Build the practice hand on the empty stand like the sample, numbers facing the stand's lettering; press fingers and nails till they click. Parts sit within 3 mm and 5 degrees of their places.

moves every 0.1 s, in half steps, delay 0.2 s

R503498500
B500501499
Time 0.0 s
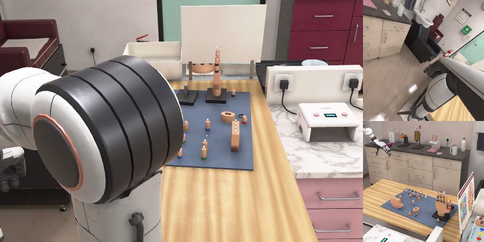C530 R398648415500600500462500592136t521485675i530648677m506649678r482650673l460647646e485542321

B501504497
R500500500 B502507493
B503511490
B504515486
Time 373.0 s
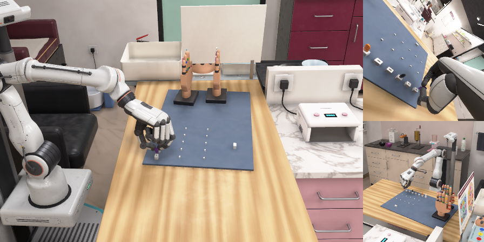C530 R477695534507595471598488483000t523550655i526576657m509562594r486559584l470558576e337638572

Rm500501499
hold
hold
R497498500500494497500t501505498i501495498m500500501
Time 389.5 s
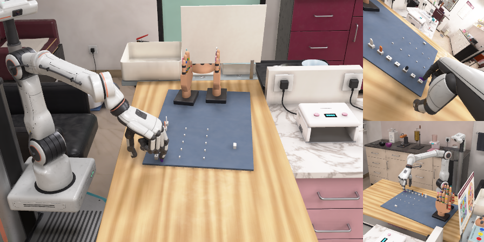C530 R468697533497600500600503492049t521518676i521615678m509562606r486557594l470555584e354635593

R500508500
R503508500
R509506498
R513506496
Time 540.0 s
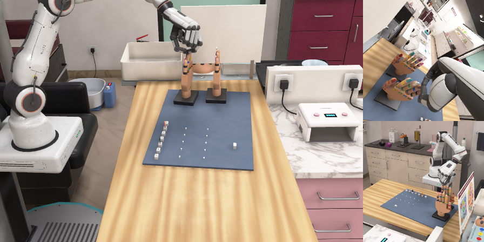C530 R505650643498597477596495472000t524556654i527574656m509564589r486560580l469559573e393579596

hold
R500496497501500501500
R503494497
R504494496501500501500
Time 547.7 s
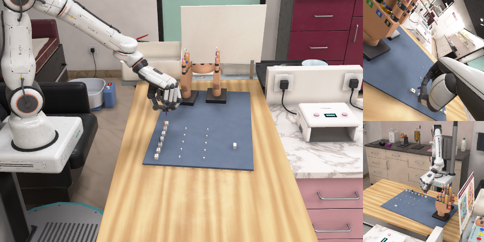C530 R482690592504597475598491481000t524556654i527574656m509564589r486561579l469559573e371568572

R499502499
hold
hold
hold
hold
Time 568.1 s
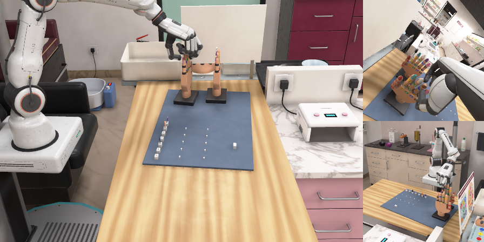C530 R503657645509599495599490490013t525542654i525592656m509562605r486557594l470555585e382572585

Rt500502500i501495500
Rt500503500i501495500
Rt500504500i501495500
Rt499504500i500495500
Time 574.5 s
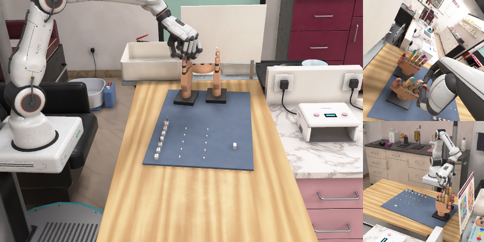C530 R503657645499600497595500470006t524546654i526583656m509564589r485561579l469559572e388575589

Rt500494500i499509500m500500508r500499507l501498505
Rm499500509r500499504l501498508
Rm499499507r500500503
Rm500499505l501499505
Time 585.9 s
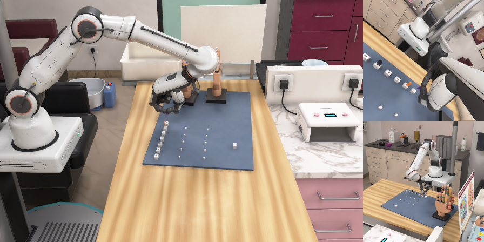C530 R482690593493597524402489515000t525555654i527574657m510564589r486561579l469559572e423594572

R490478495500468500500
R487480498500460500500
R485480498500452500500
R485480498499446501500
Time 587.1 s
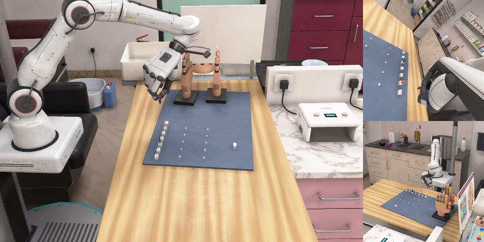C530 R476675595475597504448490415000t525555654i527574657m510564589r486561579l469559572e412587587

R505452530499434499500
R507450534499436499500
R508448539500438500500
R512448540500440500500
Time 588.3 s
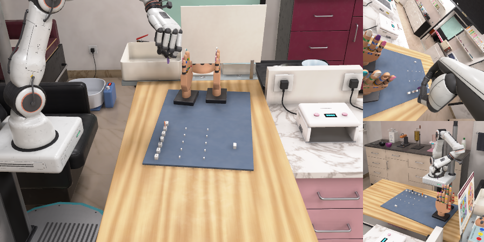C530 R486644622490596476570489430000t525555654i527574657m510564589r486561579l469559572e387574590

R527492548504468499500
R527496543504470499500
R529502538504474499500
R531504537503476497500
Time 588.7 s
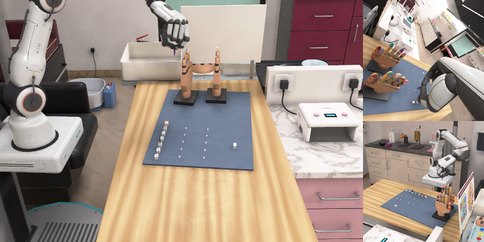C530 R493641634496596474587490451000t525555654i527574657m510564589r486561579l469559572e386575592

R531504531503478497500
R527506527504482499500
R519504515504490499500
R507502505
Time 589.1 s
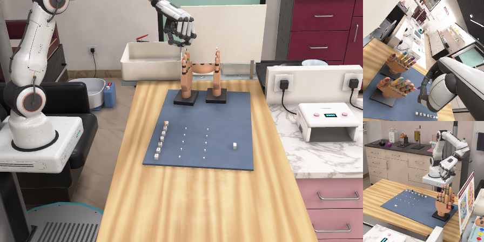C530 R500642642501596474594490468000t525555654i527574657m510564589r486561579l469559572e388576594

R500498497501500499500
hold
hold
hold
hold
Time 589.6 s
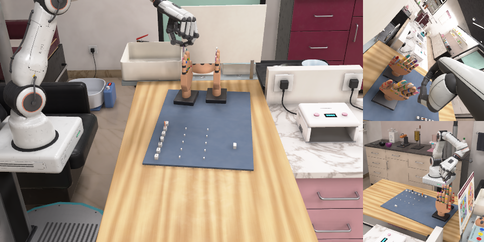C530 R502642644502597475595490471000t525555654i527574657m510564589r486561579l469559572e390577595

R496508501
R493514504
R496516504
R499512499
R500512497
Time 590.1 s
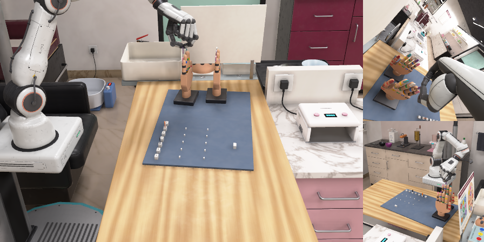C530 R501645645502597475595490470000t525555654i527574657m510564589r486561579l469559572e389577595

R500512497
R500510497
R500508497
R500506497
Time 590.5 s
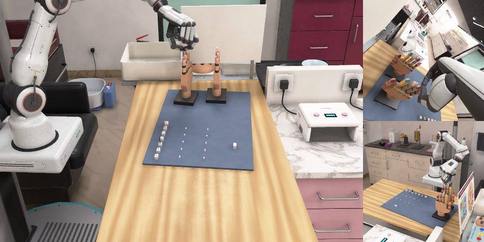C530 R501648645502597475595490470000t525555654i527574657m510564589r486561579l469559572e390577596

R500506497
R499506499
R499506499
hold
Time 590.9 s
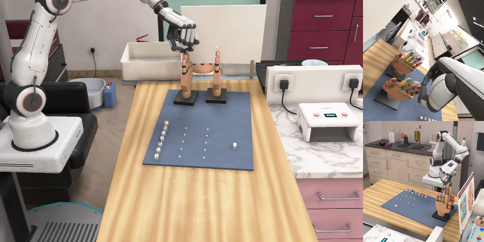C530 R502649644502597475595490470000t525555654i527574657m510564589r486561579l469559572e390578596

R497500497
Rt502509496i502491495
Rt502507497i502492496
Rt502509496i502491495
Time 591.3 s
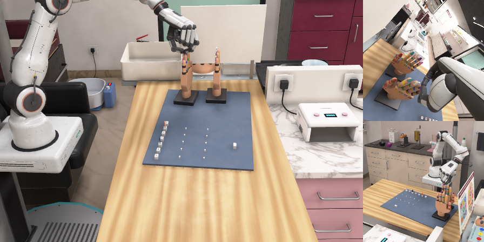C530 R502650644502597475595490470000t525555654i527574657m510564589r486561579l469559572e390578596

R499502499t502510495i502490494
R499506499
R499508499
R497510497499500501500
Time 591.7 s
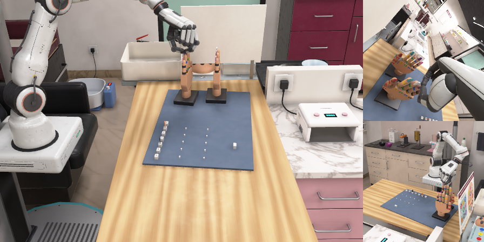C530 R502650644502597475595490470000t525555654i528574657m509564589r486561579l469559572e390578596

hold
hold
R499506499
R499502499
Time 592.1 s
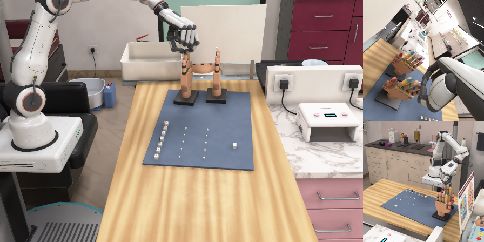C530 R502650644502597475595490470000t525556653i529574656m509564589r486561579l469559572e390578596

R497500497
R497500497
hold
hold
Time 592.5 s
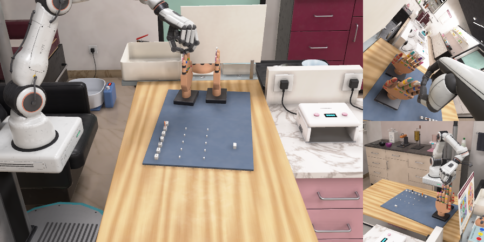C530 R502650644502597475595490470000t525556654i529574657m509564589r486561579l469559572e391578596

R499498499t501505498i500494497
Rt500500499i500499500
R499496499t500499500i500501500
Rt500498500i500502500
R497492497t500498500i500503500
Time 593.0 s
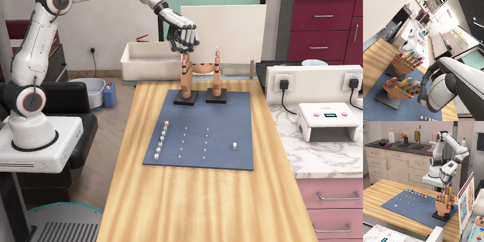C530 R502650644502597474595490470000t525554654i529574657m509564589r486561579l469559572e391578596

R497488497t500497500i500503500
R502482496504498499500t500494500i499509500m500499506r500498505l501498504
R506482495511496501500t500496501i498508500m500499508l500498505
R513488491521494503500t499499501m499500508r500498509l501498508
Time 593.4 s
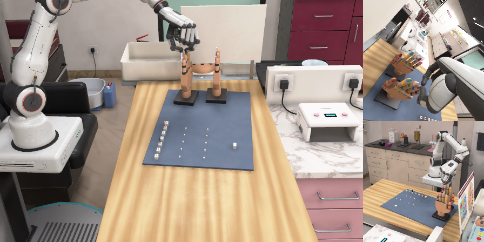C530 R502649644502597475595490471000t525551654i529578657m509564589r486561580l469559572e390578596

R519492488528492504500i498501500m499500508r500498507
R519494488528492504500m500499507r499500505l500500504
R515494492525494501500i499500500m500499506r500500503l500500502
R509496495516496499500m500500503r500500503l500500502
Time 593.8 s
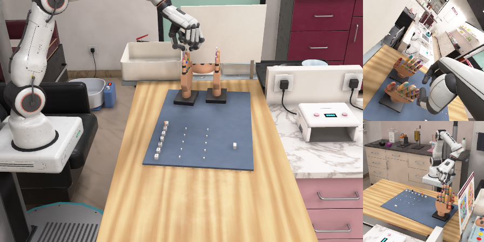C530 R505647644500600490597497474003t524549655i526585657m509563601r486558590l470556581e389576591

hold
Rr500499502l501499502
R499496499501500499500
hold
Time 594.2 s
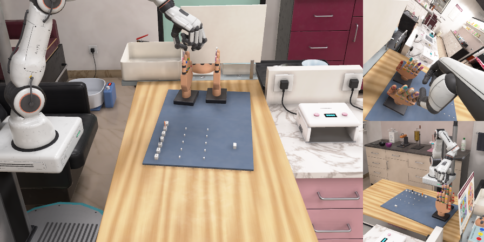C530 R507646644500600499597500476003t524549655i526585657m509562605r486558593l469556583e388574587

R497498497
hold
hold
hold
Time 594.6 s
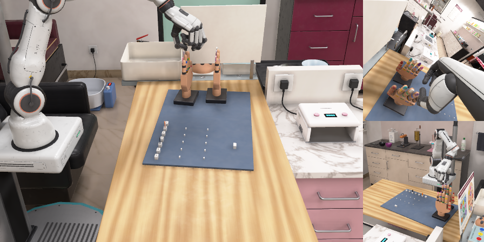C530 R507646644500600500597500476003t524549655i526585657m509562605r486557594l470555584e388574587

R497502500
R497506500500498500500
R497508500
R499508499
R499508499
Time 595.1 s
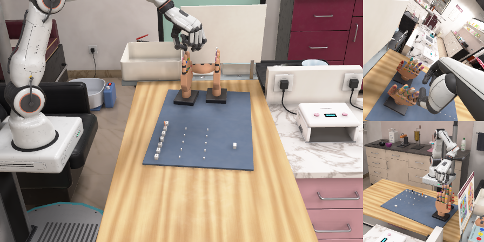C530 R507647644500600500597500477003t524549655i526585657m509562605r486557594l470555584e388574587

R497508497
R495512497t500499500
R496518498
R494522500t500497502
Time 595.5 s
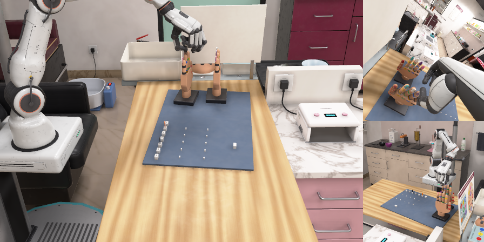C530 R507649644501600500597499477002t524550654i526585657m509562605r486557594l470555584e388574587

R494526500
R495524497t500495504
Rt500494506
R500514497t500493507
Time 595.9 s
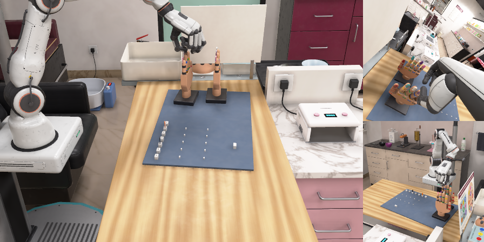C530 R506650644501600501597499478000t524552651i526585657m509562605r486557594l470555584e388574587

R502506496t500492507
R503502495t500492506
R504498496
R503492497
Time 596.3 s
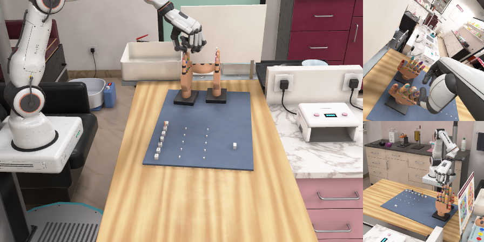C530 R507649644500600500597500477003t525549655i526585657m509562605r486557594l470555584e388574587

R500484497
R497476497t500499501
R497470497t500503498
R499480499500500500500t500505497
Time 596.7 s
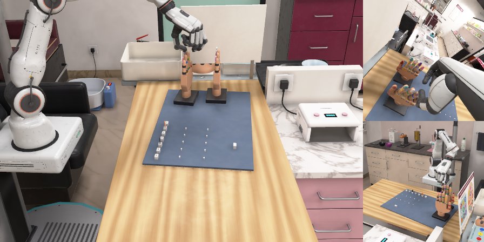C530 R508647644500600500597500477008t524544658i526585657m509562605r486557594l470555584e388574587

R499492499t500504497
hold
hold
hold
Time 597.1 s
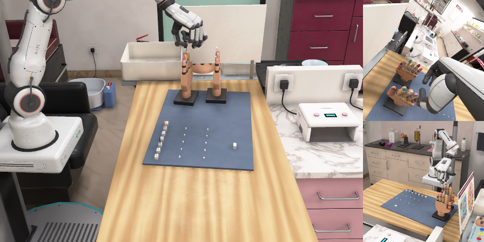C530 R508644644500600500597500477004t524548655i526585657m509562605r486557594l470555584e388574587

hold
R497492497t500494500i499506500
R492490494500502497500t499489500i498511500
R480496483499506493500t499484501i498515501
R465508470496508487500t496485508i497515508
R454518458495512483500t497491507
R447524450494516478500t497496505
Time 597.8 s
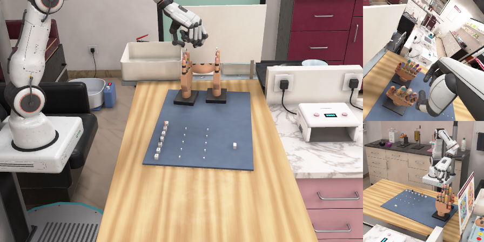C530 R506643642502600499597498475021t524537655i524596657m509562605r486557594l470555584e386573586

R443532449490518477500t499499502
R439538447489520475500
R440544449487520474500
R443546449486520475500t502499500
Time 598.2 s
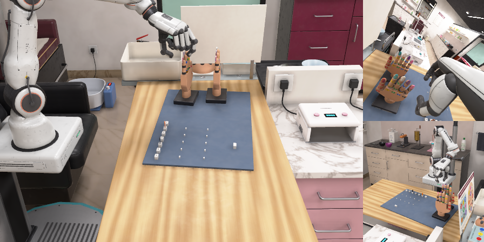C530 R496648632517598494592482466035t520528663i522606665m509562605r486557594l470555584e373569578

R447550453486520478500
R455552459487518482500t501500500
R466550468488514487500
R477542478491512490500
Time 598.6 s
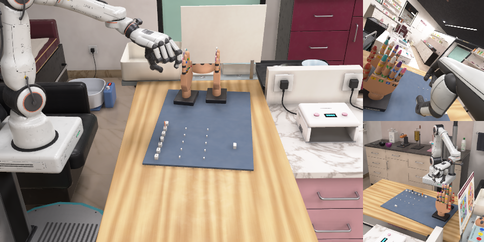C530 R484658621534592482581461456036t522527664i522606665m509562605r486557594l470555584e367568575

R485532486493508493500
R493522493
R499512496497502500500
hold
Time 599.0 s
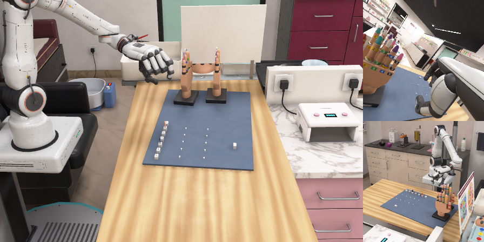C530 R479667616541587473573451452035t522527664i522606665m509562605r486557594l470555584e370568579

hold
hold
hold
hold
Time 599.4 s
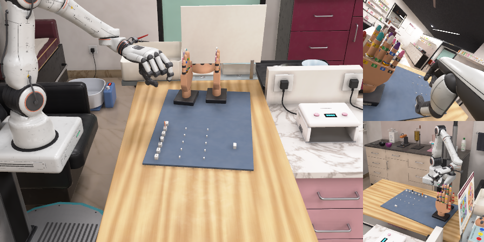C530 R479668616541587471572450452035t522527664i522606665m509562605r486557594l470555584e371569581

hold
hold
hold
hold
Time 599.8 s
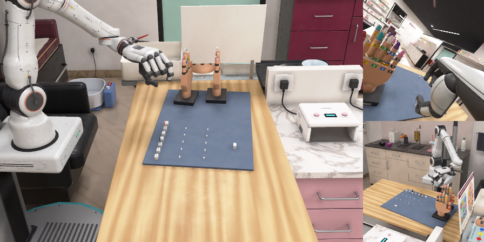C530 R479668616541587471572450452035t522527664i522606665m509562605r486557594l470555584e371569581

hold
hold
hold
hold
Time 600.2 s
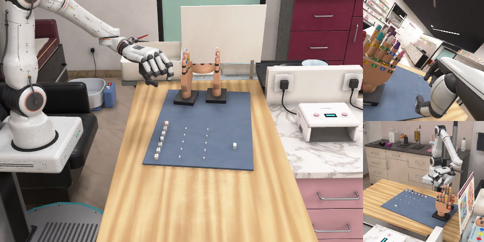C530 R479668616541587471572450452035t522527664i522606665m509562605r486557594l470555584e371569581

done
